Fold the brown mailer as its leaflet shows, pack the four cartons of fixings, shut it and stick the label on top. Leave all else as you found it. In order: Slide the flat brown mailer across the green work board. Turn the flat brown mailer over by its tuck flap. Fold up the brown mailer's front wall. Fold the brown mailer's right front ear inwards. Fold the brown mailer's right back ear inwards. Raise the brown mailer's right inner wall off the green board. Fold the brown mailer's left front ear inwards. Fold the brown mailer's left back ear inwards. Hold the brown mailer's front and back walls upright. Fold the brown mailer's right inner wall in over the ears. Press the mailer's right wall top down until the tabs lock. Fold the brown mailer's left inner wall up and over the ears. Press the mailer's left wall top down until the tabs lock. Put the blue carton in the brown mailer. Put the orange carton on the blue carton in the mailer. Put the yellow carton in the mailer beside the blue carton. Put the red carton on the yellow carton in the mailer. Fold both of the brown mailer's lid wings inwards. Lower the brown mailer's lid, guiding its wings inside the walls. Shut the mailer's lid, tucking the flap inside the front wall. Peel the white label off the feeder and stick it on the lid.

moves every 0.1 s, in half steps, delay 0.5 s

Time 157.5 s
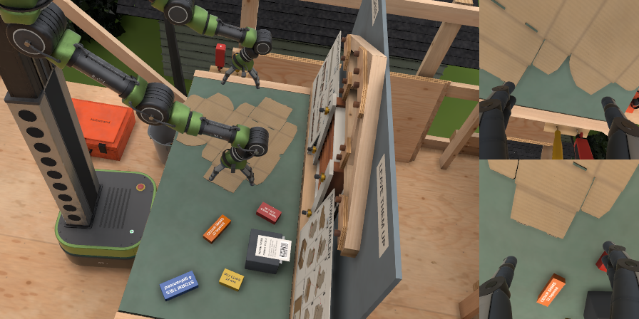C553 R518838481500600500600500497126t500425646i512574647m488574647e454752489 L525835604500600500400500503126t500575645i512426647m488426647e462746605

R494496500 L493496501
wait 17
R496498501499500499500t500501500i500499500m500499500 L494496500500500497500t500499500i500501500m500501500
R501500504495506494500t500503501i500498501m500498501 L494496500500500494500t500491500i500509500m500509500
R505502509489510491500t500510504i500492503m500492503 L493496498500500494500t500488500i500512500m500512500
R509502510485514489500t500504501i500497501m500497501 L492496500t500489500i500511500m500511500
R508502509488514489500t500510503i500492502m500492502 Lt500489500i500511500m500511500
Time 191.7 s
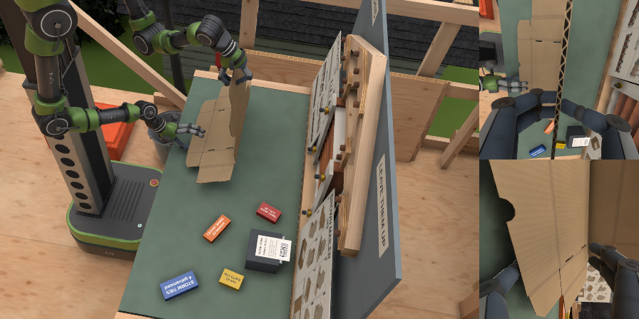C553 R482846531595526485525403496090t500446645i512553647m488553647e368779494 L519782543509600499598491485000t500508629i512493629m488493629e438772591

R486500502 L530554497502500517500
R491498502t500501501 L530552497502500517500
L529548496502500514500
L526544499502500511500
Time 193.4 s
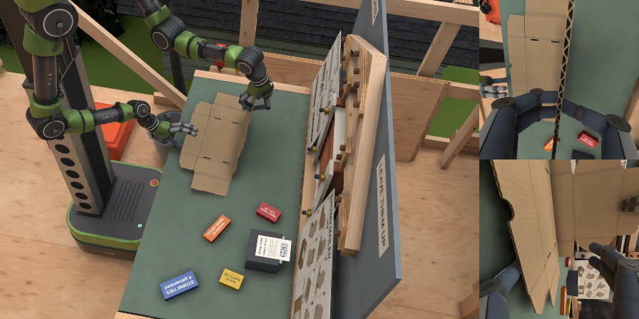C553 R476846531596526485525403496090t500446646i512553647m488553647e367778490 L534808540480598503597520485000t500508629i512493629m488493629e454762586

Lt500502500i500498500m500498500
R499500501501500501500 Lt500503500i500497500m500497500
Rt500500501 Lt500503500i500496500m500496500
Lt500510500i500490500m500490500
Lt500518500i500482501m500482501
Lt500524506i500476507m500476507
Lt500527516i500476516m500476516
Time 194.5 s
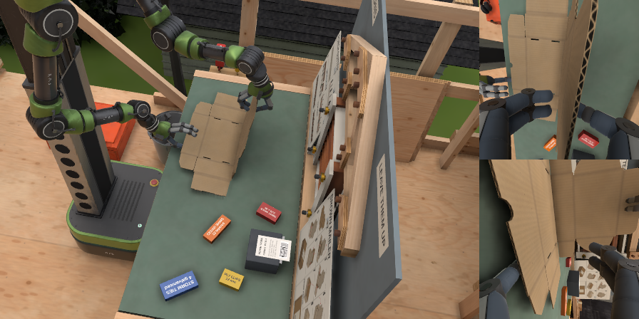C553 R476846531595526485526404496090t500446646i512553647m488553647e367778490 L534808540480598503597520485033t500526630i512476631m488476631e454762586

hold
hold
hold
L499494501
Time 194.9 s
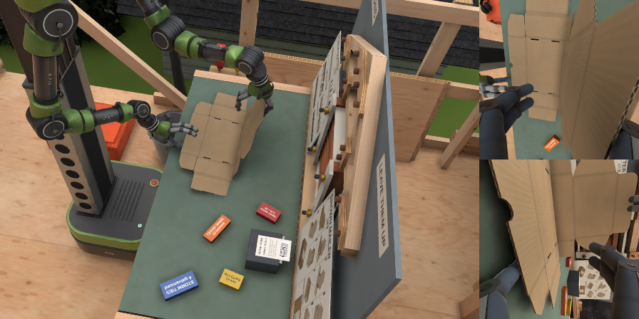C553 R476846531595526485526404496090t500446646i512553647m488553647e367778490 L534808540480598503597520485083t500551645i512451646m488452646e454762586

L499490501
Rt500501499 L499478501500500497500
L497464503500500494500
L496444501498500489500
L494424503497500481500
Rt500500501 L487406504496502471500
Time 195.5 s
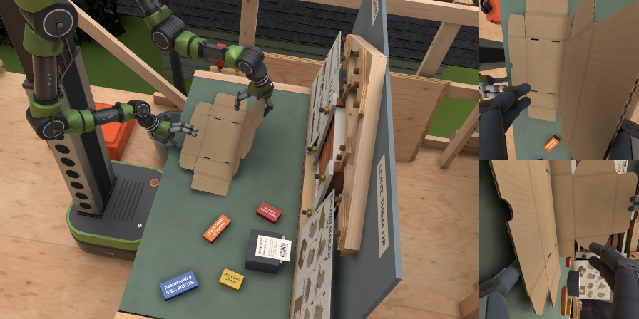C553 R476846531595526485526404496090t500446646i512553647m488553647e367778490 L534807540480598503597520485086t500552645i512449646m488449647e455762586

L479396503495500461500
Rt500500501 L459404508494500460500
L437418511491498460500
L421448517486492472500
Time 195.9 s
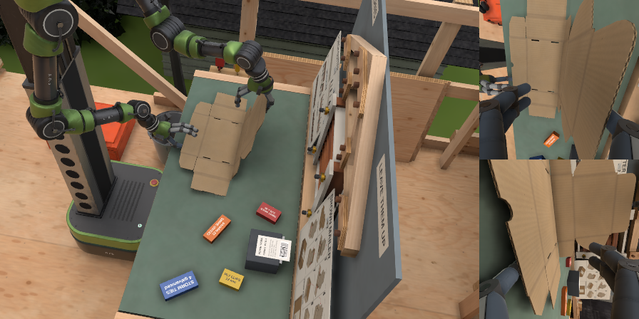C553 R477846531595526485526404496090t500446645i512553647m488553647e367778490 L534797540488599501598512485086t500552645i512449646m488449647e453763586

R499498501 L418478520477484486500
L432506520463472504500
L452526519449462518500
L472538517439452531500
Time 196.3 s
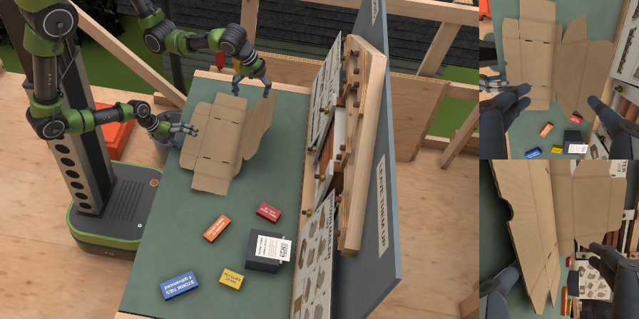C553 R476846531595526485526404496090t500446646i512553647m488553647e367778490 L528782541509600498598491485086t500552645i512449646m488449647e443769589

L485546516434446537500
L491548516434440540500
L491548516435438542500
L489546515438436542500
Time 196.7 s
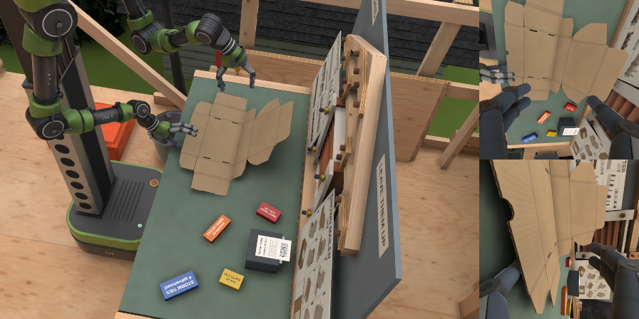C553 R476846531595526485526404496090t500446646i512553647m488553647e367778490 L516781543513597480599487502086t500552645i512449646m488449647e432776597

L489546512440434543500
L488548511442432544500
L488548511445430544500
L488548511449428545500
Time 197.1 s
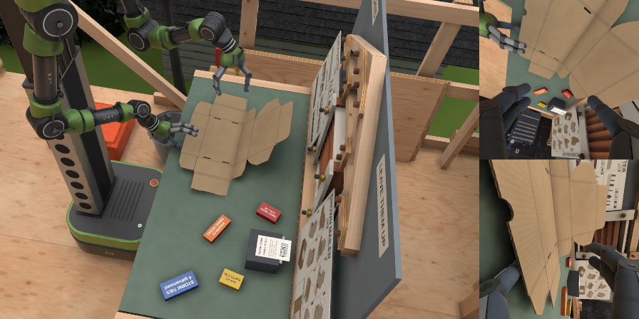C553 R477846531595526485526404496090t500446646i512553647m488553647e367778490 L514789545505584446592517535086t500552645i512449646m488449647e427778604

L488546511451426547500
L487546509455426549500
L487546509456426550500
L488544508459424550500
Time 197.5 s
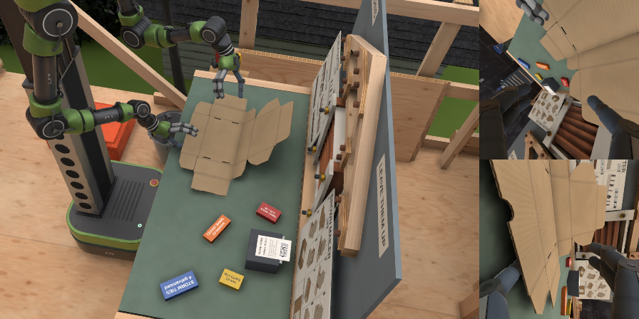C553 R476846531595526485526404496090t500446646i512553647m488553647e367778490 L513798547514560421559559555086t500552645i512449646m488449647e419781610

L487544506463424552500
L487542506466424552500
L486542505467424553500
L488540505472422555500
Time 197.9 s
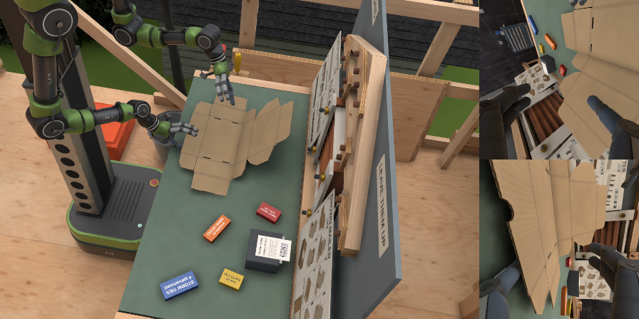C553 R476846531595526485526404496090t500446646i512553647m488553647e367778490 L511806548536545418512585551086t500552645i512449646m488449647e410782614

L488542505473422557500
L490540504476422557500
L490540504478422557500
L491538505481422560500
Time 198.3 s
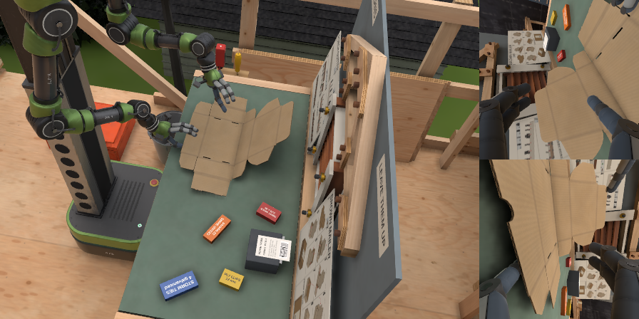C553 R476846531595526485526404496090t500446646i512553647m488553647e367778490 L510813549555543428470590531086t500552645i512449646m488449647e405782616

L491538505485422562500
L493538504487422563500
L493538504488424562500
L494538505489424563500
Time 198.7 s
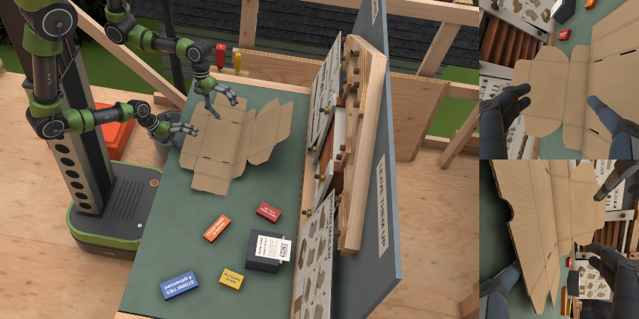C553 R476846531595526485526404496090t500446646i512553647m488553647e367778490 L509820550568555451435576495086t500552645i512449646m488449647e405782616

L494536505494426565500
L497536505495426566500
L497538505496426568500
L500544506498432564500
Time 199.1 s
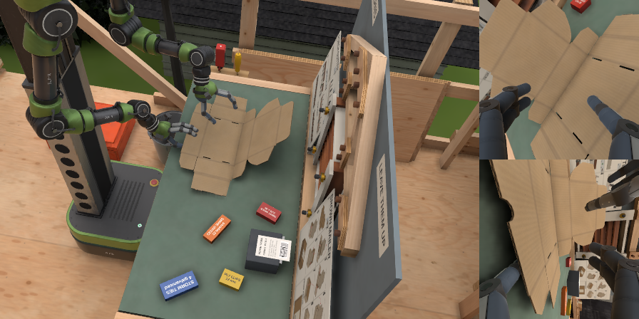C553 R476846531595526485526404496090t500446646i512553647m488553647e367778490 L508828551560576476424546455086t500552645i512449646m488449647e411782613

L504550504500440557500
L511562503500454545500
L518574500500466533500
L521582500500480518500
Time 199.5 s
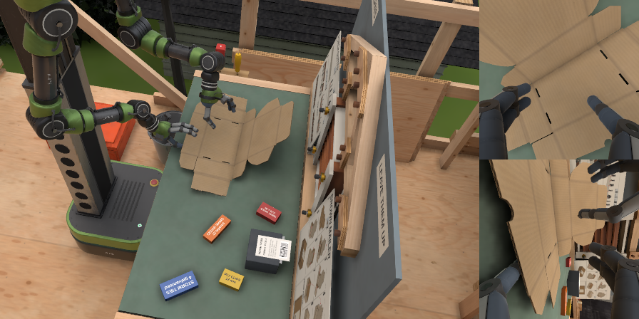C553 R476846531595526485526404496090t500446646i512553647m488553647e367778490 L507836553528596496443513419086t500552645i512449646m488449647e422780608

L521582500
L514568498
L506548500500500500500
L500528503
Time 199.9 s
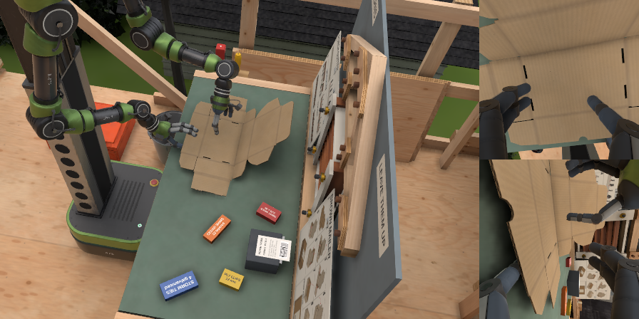C553 R476846531595526485526404496090t500446646i512553647m488553647e367778490 L508848553502600500466501406086t500552645i512449646m488449647e434776603

hold
R499498501500500500500 L497518503i500500501
Rt500504500
Rt500505500
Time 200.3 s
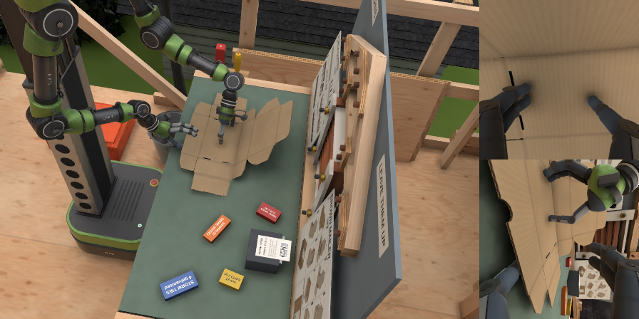C553 R476846531595526485526404496092t500444646i512553647m488553647e367778490 L511858553499600501468500405087t500553645i512449646m488449646e442773600

hold
R507480499501500507500t500506500 Lt500499501m500501501
R520456498502500517500 Li500500501
R540442497504500526500t500508500 L498518504
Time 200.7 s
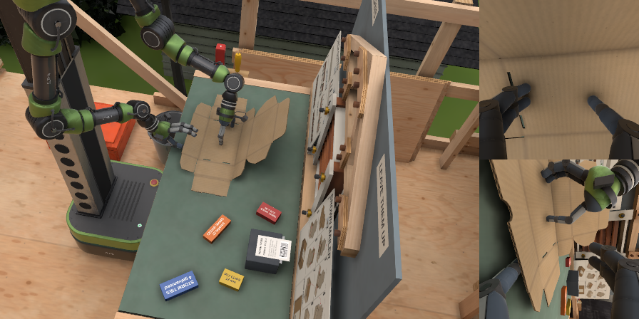C553 R476846531596526485525403496093t500443646i512553647m488553647e367778490 L511858552500600501468501405087t500553645i512449646m488448646e443772600

R560442495504500529500
R578458492506500527500t500511501
R588474491504500526500t500511501 L496518504i500500501
R593494489504500526500t500511501
R593512489504500526500t500511501 Lm500502501
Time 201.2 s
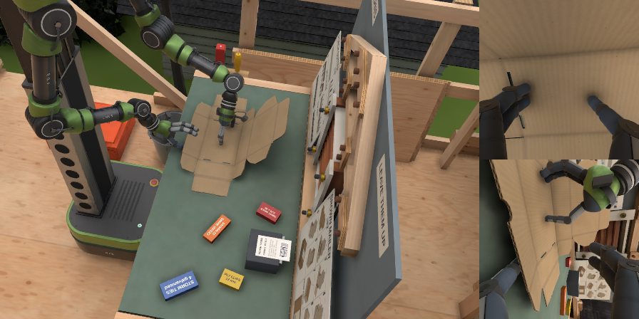C553 R479841531593533485533406495095t500441645i512553647m488553647e366778492 L511858552500600501468500405087t500552645i512449646m488449646e442772600

R573518491503500519500t500511501 Lt500498500
hold
R488500492499500496500
R436486485497502481500t500502501
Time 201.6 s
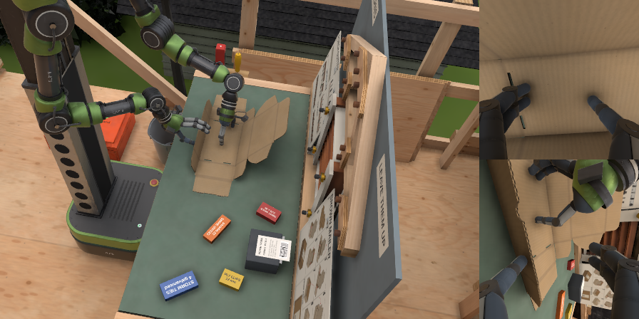C553 R492837529586548487548413493092t500444645i512553647m488553647e374781501 L512858552500600501469501405087t500553646i512449647m488448646e443772600

R400488469496502471500t500499501
R389500451495500467500t500497500
R400516434496500474500t500496500 Lt500497501
R416528425497502481500t500496500
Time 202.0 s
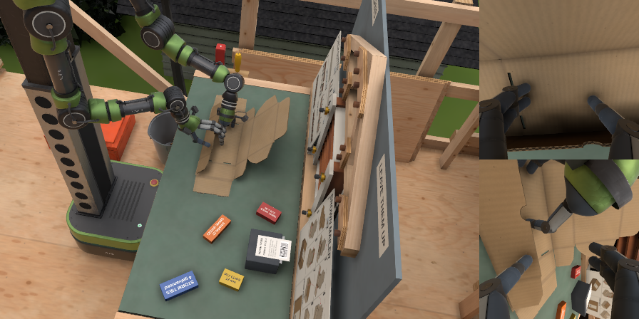C553 R500838528582555488555417492083t500453646i512553647m488553647e383782505 L512858552500600501469501405087t500553645i512449647m488449647e443772600

R451526431504510502500t500494500i500501500m500501500
R486518445513518523500
R516508461519526542500t500496499
R529502469521528551500 Lm500503501
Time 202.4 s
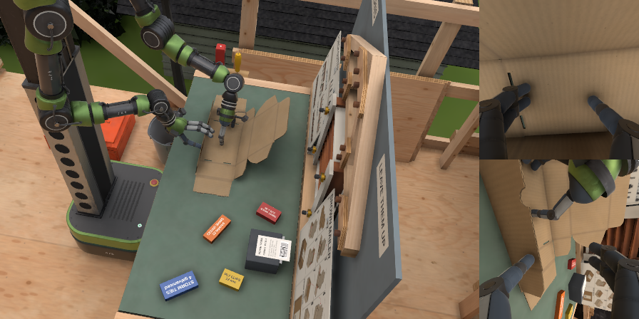C553 R485837522590542486542409493084t500452646i512553647m488553647e362778497 L512858552500600501469501405087t500553645i512449647m488449647e443772600

R525500480518520541500
R515498489510512523500
R504500496
Lm500503500
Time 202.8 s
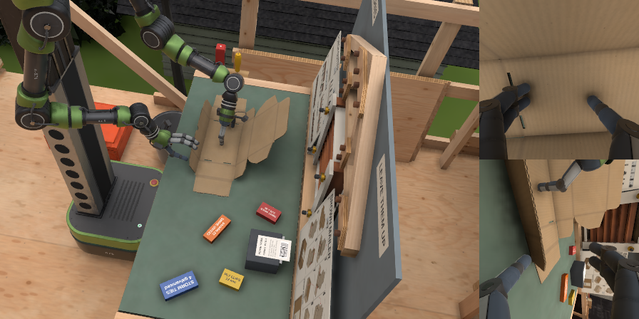C553 R477841509585549481547413485090t500446646i512554647m488553647e357777501 L511858552500600501469501405087t500552646i512448647m488448647e443772600

hold
Li500501500
hold
Lm500504500
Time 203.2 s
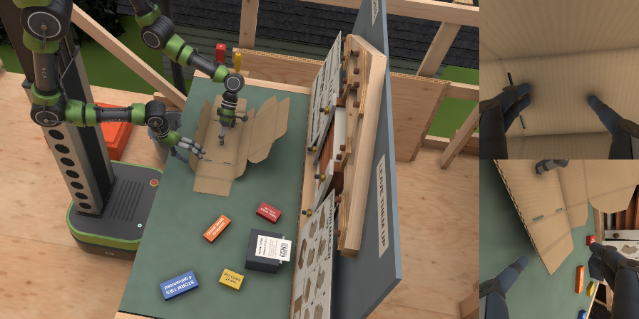C553 R480841507573565478559424473092t500445645i512554647m488554647e366779504 L512858552500600501469501405087t500553646i512449647m488448647e443772600

R504500502 Lt500497501
Li500501501
Lt500496501m500504501
hold
Lt500496500
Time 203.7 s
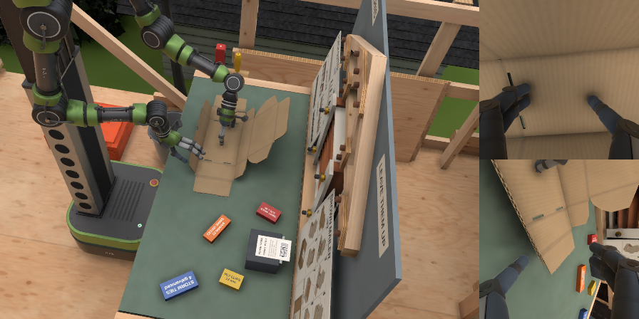C553 R480841507573565478560424473092t500445645i512554647m488554647e366779504 L512858552500600500469500405087t500553646i512449646m488449646e443772600

hold
R510502493508500503500 Lt500496500
R534508472529502509500
R559512455550504514500
R576516456566506516500 Lt500496501
R579518472571506519500
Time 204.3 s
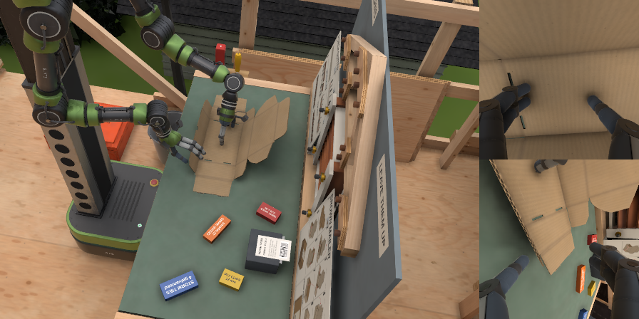C553 R481841507573565478560424473092t500445645i512554647m488554647e366779504 L512858552500600500469500405087t500553646i512449646m488449646e443772600

R577522493570508524500
R569524514562512530500 Lt500495501
R555524534546520542500t500501501 Lm500505501
R539524546527526554500
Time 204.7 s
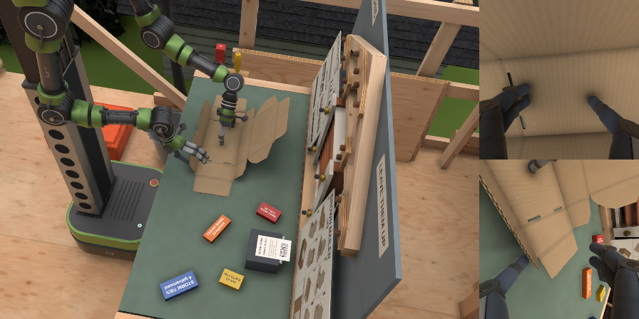C553 R488844501567574493564437455092t500444645i512554647m488554647e377781508 L512858552500600501469501405087t500553645i512449646m488448646e443772600

R521522554512532562500 Li500502501
R507520556502536565500t500501500
R490518555495540563500
R476514551491544562500
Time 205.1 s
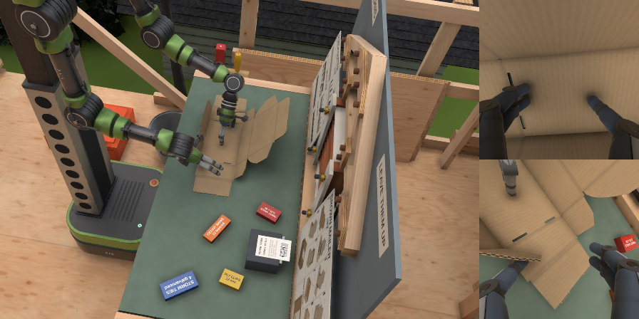C553 R500848502554582519567471432092t500444645i512554647m488554647e400781503 L512858552500600501469501405087t500552646i512448647m488448647e443772600

R462512545487546560500t500499500 Lm500506501
R460508536486542553500t500498500 Lt500495500i500502501
R472504523490528533500t500497500
R488500508497510511500
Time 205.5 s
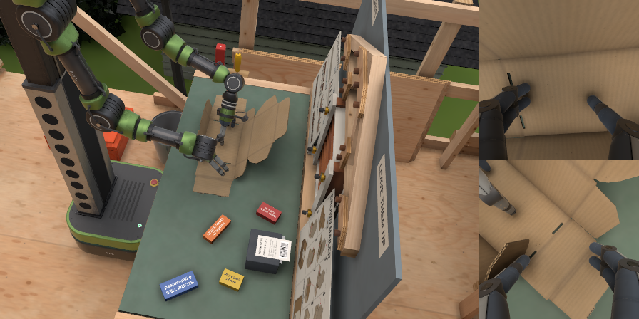C553 R502852511524596514557498418090t500447646i512554647m488554647e416777502 L512858552500600501469501405087t500552646i512449647m488448647e443772600

R507498493503492489500t500497499
R522490480509476471500
R530470465511462452500
R535444455512458444500
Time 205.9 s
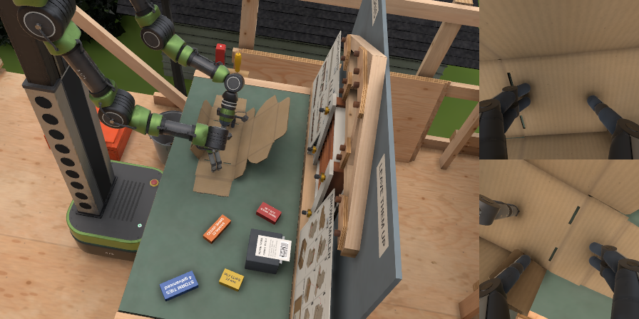C553 R495854518495600505535506407090t500446646i512554647m488554647e421776505 L512858552500600501469501405087t500553645i512449647m488449647e442772600

R534416457507466445500
R532400466505484458500t500501500
R533392486500512479500 Lt500495501
R541398501497540500500
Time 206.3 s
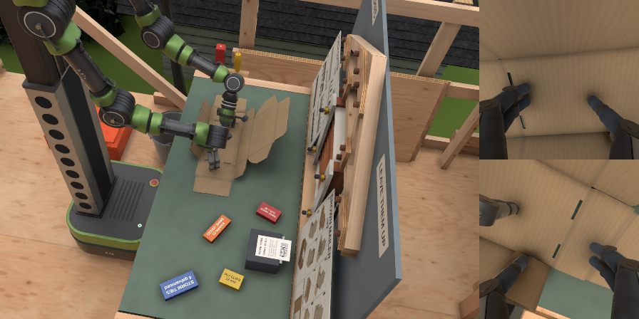C553 R498852515508599509545504411093t500444645i512554647m488554647e418777504 L512858552500600501469501405087t500553645i512449647m488449647e442772600

R549416510498564515500 Li500503500m500507500
R556438503500580527500
R559468482504590531500 Lt500494501
R555498456508592533500
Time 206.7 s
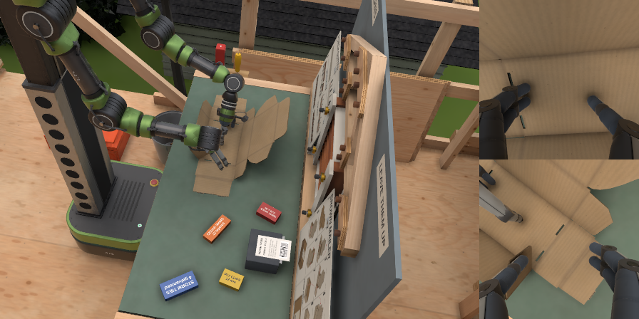C553 R504836509533593514555493417093t500444645i512554647m488554647e411779502 L512858552500600501469501405087t500552645i512448647m488448647e443772600

R548528425511592533500 Li500502501m500506501
R543554405514588531500
R537578397513578526500
R532594410513566521500 Lt500493501
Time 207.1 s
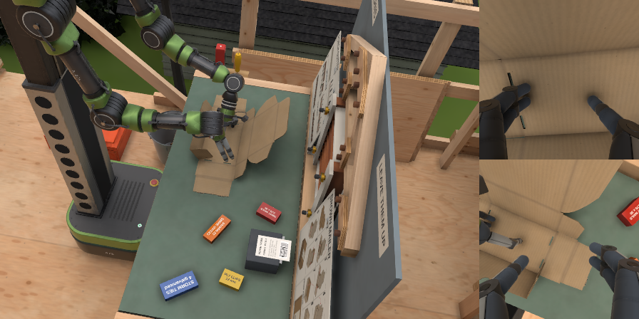C553 R512824509526597502523496403092t500444645i512554647m488554647e418777503 L512858552500600501469501405087t500553645i512449646m488449646e443772600

R526610442509548513500
R521612478507532507500
R512594511 Li500503501
R502564523499498496500 Lm500507501
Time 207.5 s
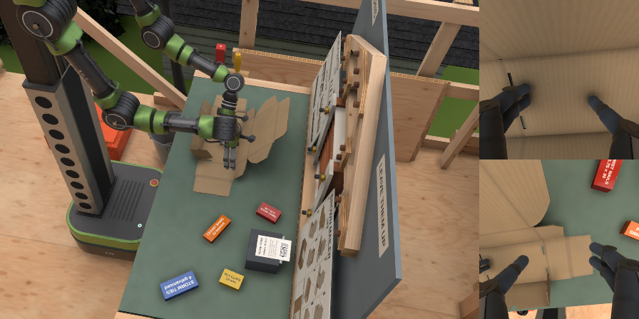C553 R521832494504600501463503407092t500444645i512554647m488554647e428772497 L512858552500600501469501405087t500553645i512449646m488449646e442772600

R482528513497478481500
R466502498493460466500
R455490498491452454500 Lt500493501
R456488505489452448500t500501501
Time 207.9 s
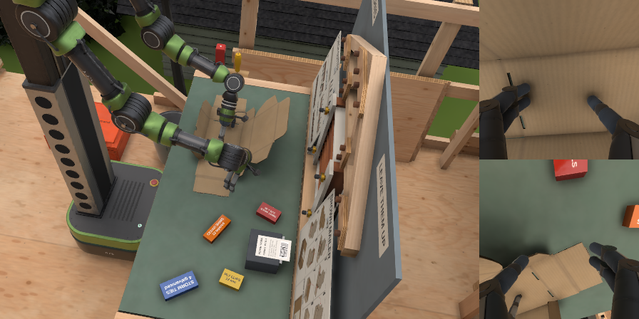C553 R525848487498600506443504418092t500444645i512554647m488554647e438766492 L512858552500600501469501405087t500552646i512448646m488448646e442773600

R462492518483456445500
R469498531480460445500
R476504548479464446500 Li500504501
R482508564480470454500 Lm500508501
